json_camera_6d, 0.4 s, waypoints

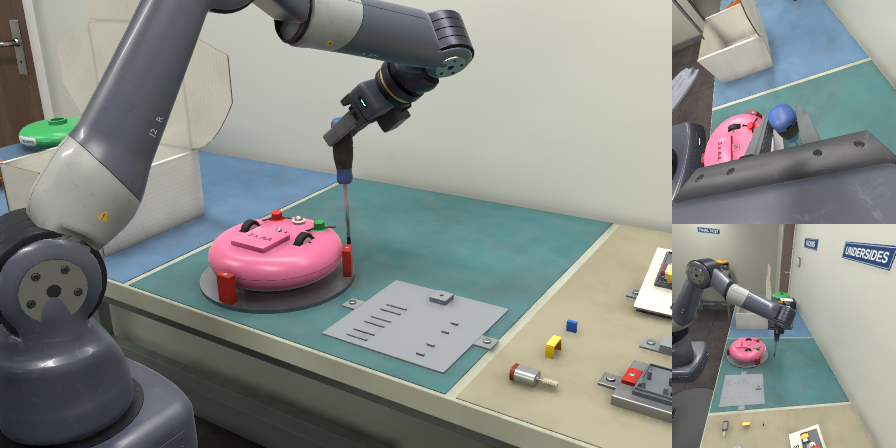R 8 -136 1132, -59 44 68, 61 -32 73, 34. Base. Camera 464, -5 -93 -36
{"arm": {"position": [0.008, -0.136, 1.132], "rotation": [-0.537, -0.840, 0.083, 0.606, -0.315, 0.730], "gripper": 0.034}, "base": [0.000, 0.000, 0.000]}

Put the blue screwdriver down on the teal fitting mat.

{"arm": {"position": [0.010, -0.131, 1.132], "rotation": [-0.685, -0.675, 0.275, 0.605, -0.317, 0.730], "gripper": 0.030}, "base": [0.000, 0.000, 0.000]}
